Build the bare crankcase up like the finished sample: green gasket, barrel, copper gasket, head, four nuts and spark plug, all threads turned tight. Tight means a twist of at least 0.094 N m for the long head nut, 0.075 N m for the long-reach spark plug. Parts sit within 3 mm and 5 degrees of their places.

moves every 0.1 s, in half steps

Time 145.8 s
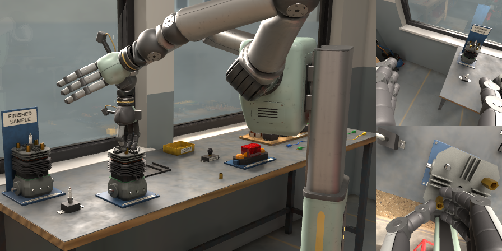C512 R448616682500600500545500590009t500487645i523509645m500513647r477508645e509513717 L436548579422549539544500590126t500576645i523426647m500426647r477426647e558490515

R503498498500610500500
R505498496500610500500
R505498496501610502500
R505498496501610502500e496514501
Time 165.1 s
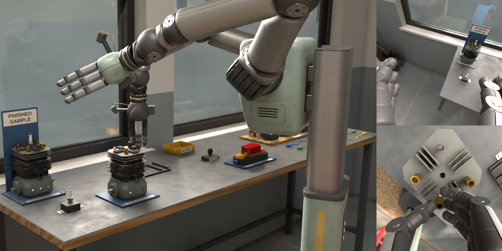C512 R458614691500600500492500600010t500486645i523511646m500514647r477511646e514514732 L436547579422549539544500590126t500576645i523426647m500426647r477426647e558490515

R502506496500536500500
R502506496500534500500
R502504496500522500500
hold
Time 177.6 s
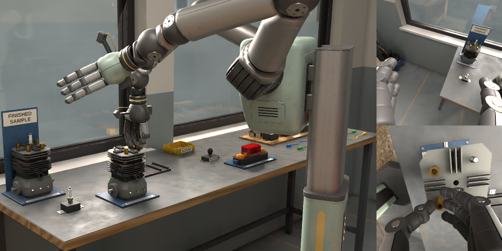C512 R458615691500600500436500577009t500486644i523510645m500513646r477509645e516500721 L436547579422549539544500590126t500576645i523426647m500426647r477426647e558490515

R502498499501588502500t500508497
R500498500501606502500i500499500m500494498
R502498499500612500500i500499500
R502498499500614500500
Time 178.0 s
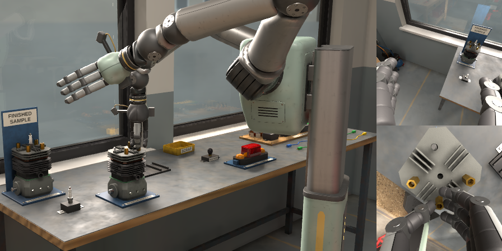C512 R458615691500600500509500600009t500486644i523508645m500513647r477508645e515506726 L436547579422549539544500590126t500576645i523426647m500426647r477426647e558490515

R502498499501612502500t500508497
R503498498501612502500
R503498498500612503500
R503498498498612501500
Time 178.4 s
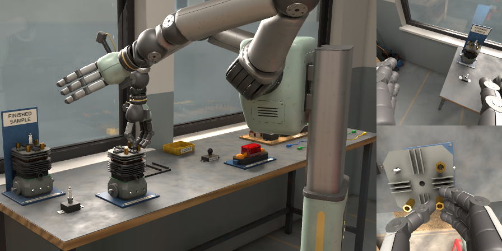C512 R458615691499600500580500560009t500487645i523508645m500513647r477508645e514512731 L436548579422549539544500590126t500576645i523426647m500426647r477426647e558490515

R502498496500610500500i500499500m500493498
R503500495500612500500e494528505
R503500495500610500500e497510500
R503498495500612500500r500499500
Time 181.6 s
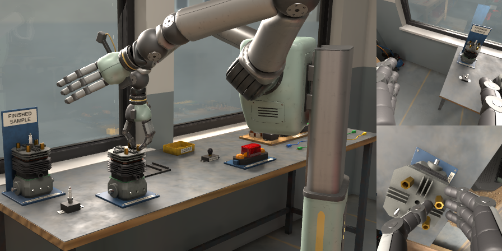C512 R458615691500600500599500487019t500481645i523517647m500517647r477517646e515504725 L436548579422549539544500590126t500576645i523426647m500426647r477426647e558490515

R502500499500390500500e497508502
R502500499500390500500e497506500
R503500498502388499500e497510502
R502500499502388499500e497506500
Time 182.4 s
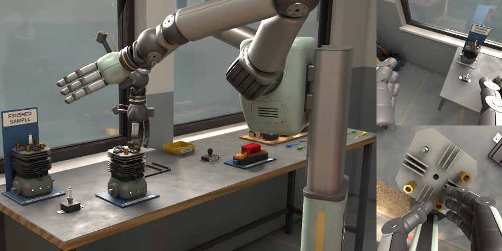C512 R458615692500600500504500600019t500481645i523517647m500517647r477518646e515504725 L436547579422549539544500590126t500576645i523426647m500426647r477426647e558490515

R502500496500388500500t500501500i500498500m500498500r500499500
R502500496502390499500t500505500i500495500m500495500r500495500
R500498497502396499500m500495500
R502498496500434500500t500505500i500495500m500495500r500495500
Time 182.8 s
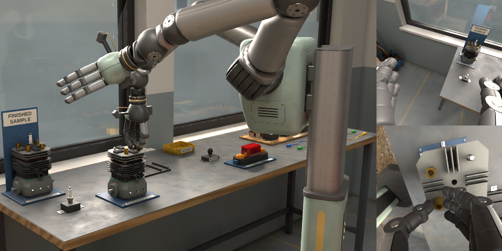C512 R458615691500600500433500574012t500484645i523513647m500513647r477514646e515501721 L436547579422549539544500590126t500576645i523426647m500426647r477426647e558490515

R502500499500476500500t500501500i500499500m500499500r500498500
Rt500503498i500499499m500498499
R502500499t500506497i500498499m500497498r500499499
R502500496500508500500t500509496i500497498m500496498r500497498
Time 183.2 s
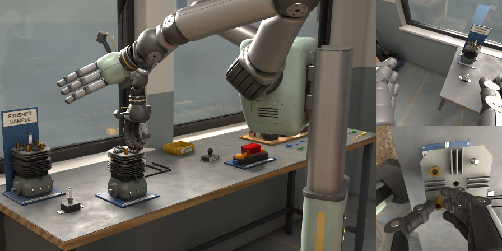C512 R458615691500600500430500572010t500485645i523511646m500512646r477512646e516500721 L436547579422549539544500590126t500576645i523426647m500426647r477426647e558490515

R502500496501548502500
R502498499500590503500i500498499m500495498
R502498499498608501500r500499500
R502500499500612500500
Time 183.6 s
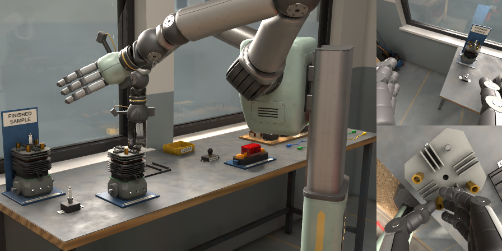C512 R458615691500600500487500599009t500486644i523509645m500513646r477510645e515504725 L436547579422549539544500590126t500576645i523426647m500426647r477426647e558490515

R502498499500612500500
R503498498501612502500
R503500498501614502500
R503500498500612500500
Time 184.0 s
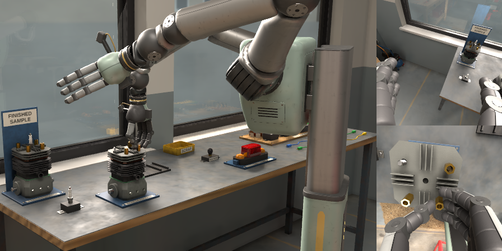C512 R458616691500600500565500576009t500486644i523509645m500513646r477509645e514511730 L436547579422549539544500590126t500576645i523426647m500426647r477426647e558490515

R505498496498610501500t500506498
R503498495498612501500m500494498
R503498495500612500500
R503498495500612500500e495510497
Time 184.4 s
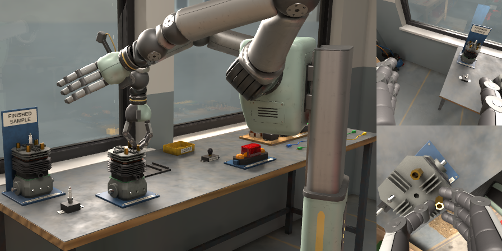C512 R458616692500600500600500502009t500486644i523509645m500513646r477509645e514518733 L436547579422549539544500590126t500576645i523426647m500426647r477426647e558490515

R502498493500612500500
R502498493501612502500e498502497
R502500496500612500500e498502497
R501498494498612501500e499502498
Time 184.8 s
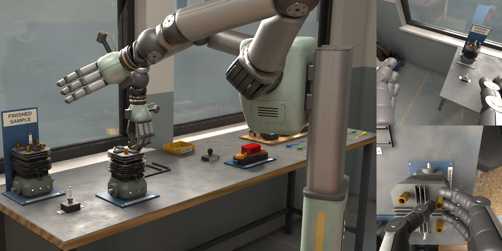C512 R458616691500600500569500427009t500486644i523509645m500513646r477509645e513517733 L436547579422549539544500590126t500576645i523426647m500426647r477426647e558490515

R501498494498610501500e497508500
R501498494501612502500e498504497
R501498494501610502500t500507497e498506497
R501498494498612501500e499504498
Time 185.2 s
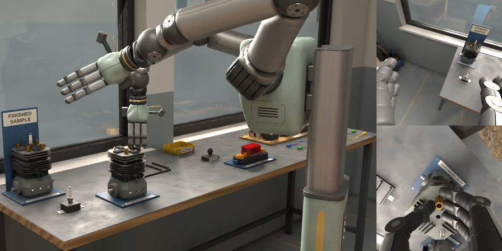C512 R458616691500600501492501400009t500486644i523509645m500513646r477509645e513517732 L436548579422549539544500590126t500576645i523426647m500426647r477426647e558490515

R499498496498610501500e499502498
R499498496498612501500e497506500
R499498496501612502500e498502497
R499498496501610502500t500505498m500496498e498504497
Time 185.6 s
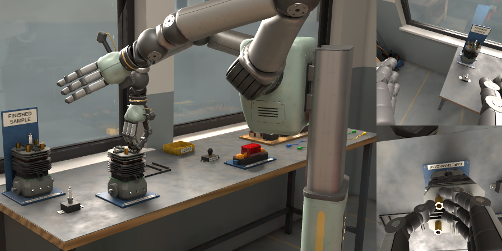C512 R458616691500600501421501439009t500486644i523509645m500513646r477509645e513517732 L436547579422549539544500590126t500576645i523426647m500426647r477426647e558490515

R499498496500610503500t500502499m500498499e497508500
R498498497498598501500t500499500m500501500e498506501
R500498497500520500500i500501500r500501500
R500498497500436500500i500502500m500501500r500502500
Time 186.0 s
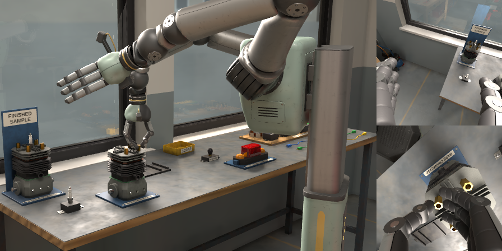C512 R458615691500600500404500471012t500484645i523509645m500513646r477510645e513517732 L436547579422549539544500590126t500576645i523426647m500426647r477426647e558490515

R502500496500398500500t500499500m500502500
R502500496500390500500t500498500i500503500m500503500r500503500
R500500497500388500500
R500500497502388499500t500499499r500502500e501476482
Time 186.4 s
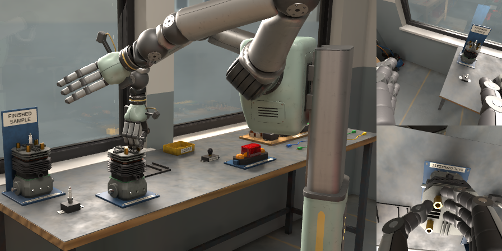C512 R458616691500600500456500410017t500482645i523512645m500516646r477512645e514512730 L436547579422549539544500590126t500576645i523426647m500426647r477426647e558490515

R503500498502390499500
R505498496500388500500i500502500m500501500r500502500
R505500496500386500500i500504501r500503501e502476480
R504500499502388499500t500500501m500501500r500503501
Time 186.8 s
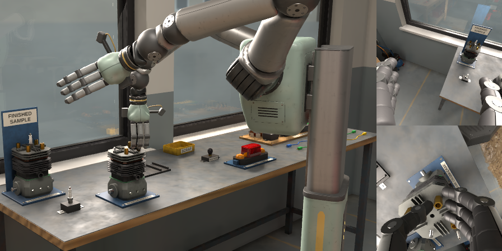C512 R458616691500600500538500407018t500481644i523514645m500517646r477515645e515506726 L436547579422549539544500590126t500576645i523426647m500426647r477426647e558490515

R502500499502388499500e498498494
R502500496500390500500i500502501r500502501e496514508
R502500499500388500500i500502501e498510504
R503500500502386499500e498508501
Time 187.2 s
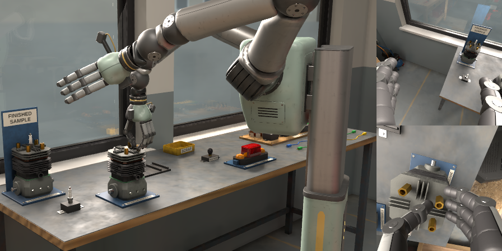C512 R458615691500600500594500465018t500481645i523516646m500517646r477517646e515505725 L436548579422549539544500590126t500576645i523426647m500426647r477426647e558490515

R503500498502388499500
R503500498500388500500e496504498
R500498497500390500500e495514507
R502500499500388500500e495510504
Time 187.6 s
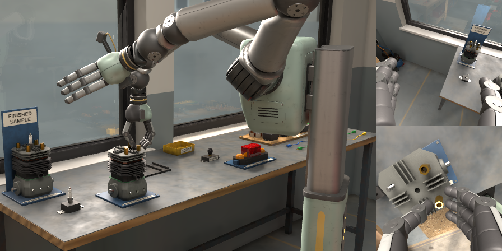C512 R458615691500600500589500546018t500481645i523517646m500517646r477517646e515504725 L436547579422549539544500590126t500576645i523426647m500426647r477426647e558490515

R502502499502388499500t500499500e496506498
R500500497502388499500e496510501
R502500496500388500500e497508500
R502500499500390500500e497506500
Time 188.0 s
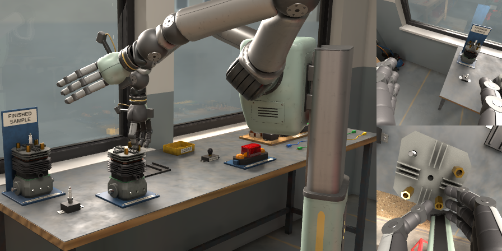C512 R458616692500600500525500597019t500481645i523517646m500517646r477517646e515504725 L436548579422549539544500590126t500576645i523426647m500426647r477426647e558490515

R500498497502388499500e496510501
R500500497502388499500t500502500i500499500m500499500r500499500
R500500497500390500500t500506500i500496500m500496500r500495500
R502498496500396500500
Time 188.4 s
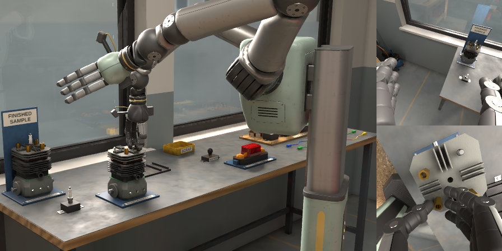C512 R458615691500600500446500584015t500483645i523515646m500515646r477515647e515502723 L436548579422549539544500590126t500576645i523426647m500426647r477426647e558490515

R503498498500436500500t500503500i500496500m500496500r500495500
R502500499500476500500t500499499i500496500m500495500r500496500
R502500499500496500500t500504499i500499500m500499500r500500499
Rt500507497i500499499m500498499r500499499
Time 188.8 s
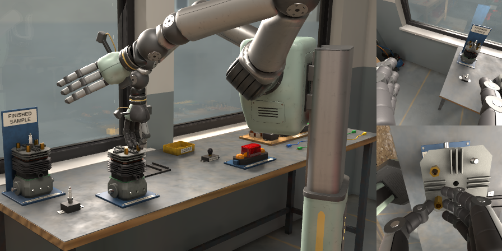C512 R458615691500600500430500572011t500484645i523512646m500513647r477511646e516500722 L436547579422549539544500590126t500576645i523426647m500426647r477426647e558490515

Rt500511496i500498498m500498498r500498498
Ri500498499m500497498r500498499
R502500499500524500500m500496499r500498500
R500498500500568500500m500495498
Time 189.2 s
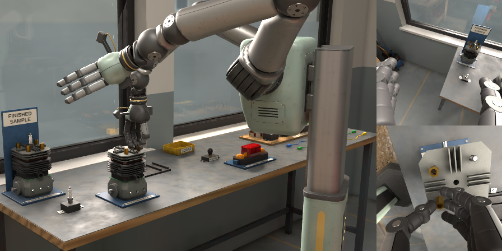C512 R458616691500600500441500580009t500487644i523510645m500514646r477509645e516501722 L436547579422549539544500590126t500576645i523426647m500426647r477426647e558490515

R500498500500598500500r500499500
R500500500501610502500i500499500m500494498
R502498499501612502500
R502498499500610500500
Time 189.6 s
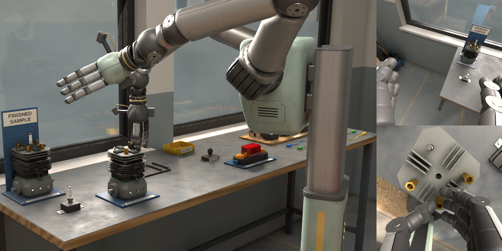C512 R458616691500600500517500599009t500487644i523509645m500514646r477509645e515507727 L436547579422549539544500590126t500576645i523426647m500426647r477426647e558490515

R502498499500610500500t500507497
R503498498501608502500r500499500
R503498498501610502500
R503498498498612501500
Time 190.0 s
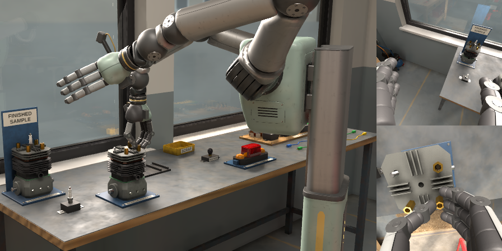C512 R458616691500600500584500555009t500487644i523509645m500514646r477508645e514514731 L436548579422549539544500590126t500576645i523426647m500426647r477426647e558490515

R503498498498608501500
R505498496500608500500e496516501
R503498495500610500500e496506495
R503498495500608500500e496504495
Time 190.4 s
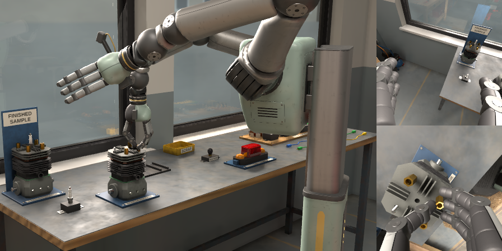C512 R458616691500600500597500476009t500487644i523509645m500513646r477508645e514517733 L436548579422549539544500590126t500576645i523426647m500426647r477426647e558490515

R503498495500610500500e497508500
R502498493501608502500e498504497
R502498493501608502500e498504497
R502498493498610501500e497508500
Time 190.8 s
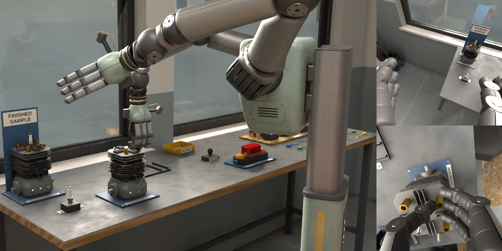C512 R458616692500600501549501413009t500487644i523509645m500513646r477508645e513517732 L436547579422549539544500590126t500576645i523426647m500426647r477426647e558490515

R501498494498610501500e497508500
R501498494498608501500m500494498e499496496
R499498493498608501500
R499496493500608500500e498504497
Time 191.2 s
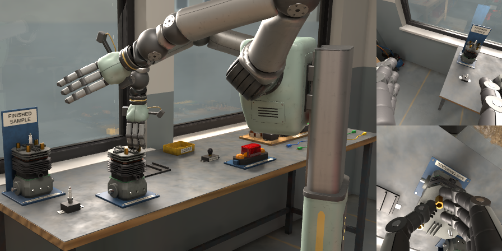C512 R458616691500600500471500404009t500486644i523509645m500513646r477508645e514517733 L436547579422549539544500590126t500576645i523426647m500426647r477426647e558490515

R499498493500610500500t500504499m500497499e498504497
R498498494501608502500t500501500m500501500e498502497
Rt500500499i500501500r500501500
R501498494500478500500t500500499m500502500e501486492
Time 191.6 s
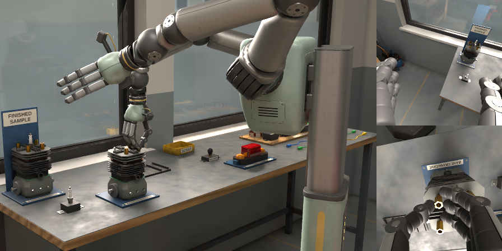C512 R458616691500600500425501434012t500484645i523509645m500514646r477508645e513517732 L436547579422549539544500590126t500576645i523426647m500426647r477426647e558490515

R501500494500418500500t500500499i500502500r500502500
R502498496500400500500i500502500m500502500r500502500
R502498496500398500500t500498499i500504500m500503500r500504500
R503500498500398500500m500502500
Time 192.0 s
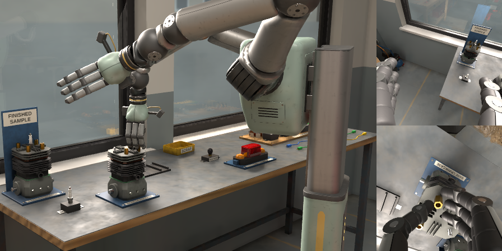C512 R458615691500600500489500401017t500482645i523512645m500516646r477511645e514512730 L436547579422549539544500590126t500576645i523426647m500426647r477426647e558490515

R502500499500398500500
R503500498502398499500
R503500498502398499500i500502501r500504501
R503500498502398499500t500499501i500503501r500504501e499480480
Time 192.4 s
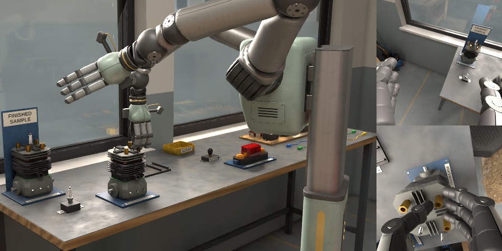C512 R458615691500600500560500420017t500482644i523514645m500517646r477514645e515507727 L436548579422549539544500590126t500576645i523426647m500426647r477426647e558490515

R503500498500400500500t500501501i500500501m500497500r500500501e500488490
R503500498500398500500t500503501i500497501m500496500r500497501e499498496
R503500500500420500500t500504500m500496500
R502500499500462500500t500505500i500496500m500495500r500496500e497508500
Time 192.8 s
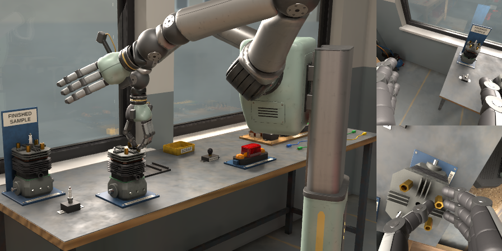C512 R458615691500600500596500472012t500484645i523513647m500514647r477512647e515504725 L436547579422549539544500590126t500576645i523426647m500426647r477426647e558490515

R502500496500490500500t500505500i500497500
Rt500503499i500499499m500499499r500499499
Rt500505497i500498499m500497498r500498499
Rt500512494i500495498m500494497r500495498
R502500496502504499500t500520489i500491496m500489495r500491496
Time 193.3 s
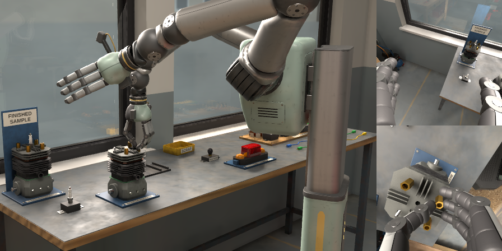C512 R458616691500600500596500473009t500487644i523508645m500513646r477508645e515504725 L436547579422549539544500590126t500576645i523426647m500426647r477426647e558490515

R502500499500522500500t500522488i500490496m500487495r500490496
R503498498500552500500t500522488i500492496m500485494r500492496
R503498498500564500500t500520490i500495498m500483494r500495498
R505498496500554500500m500482493
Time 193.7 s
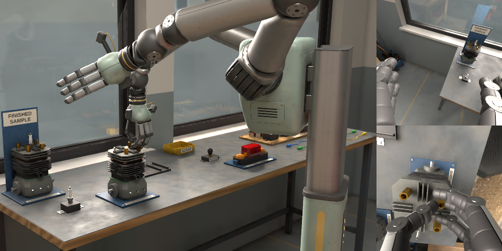C512 R457616692500600500581500441007t500490643i523499641m500515647r477499641e515507727 L436547579422549539544500590126t500576645i523426647m500426647r477426647e558490515

R505498496500544500500r500499500
R503500498500540500500m500481492
R503500498501538502500i500499500m500480492r500499500
R503500498501538502500
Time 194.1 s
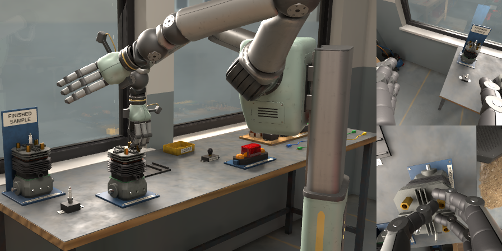C512 R458616692500600500561500420007t500490643i523498641m500515647r477498641e514510729 L436547579422549539544500590126t500576645i523426647m500426647r477426647e558490515

R503500498500538500500
R502500499500538500500
R502500499500538500500
R502500499500538500500t500518491m500478491e497510502
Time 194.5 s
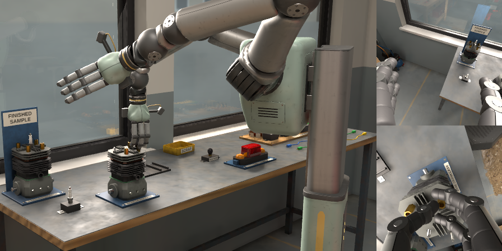C512 R458616692500600500536500407007t500491643i523498641m500516647r477497641e514512731 L436547579422549539544500590126t500576645i523426647m500426647r477426647e558490515

R502500499501540502500
R503500500501538502500
R503500500500538500500
R503500500500538500500
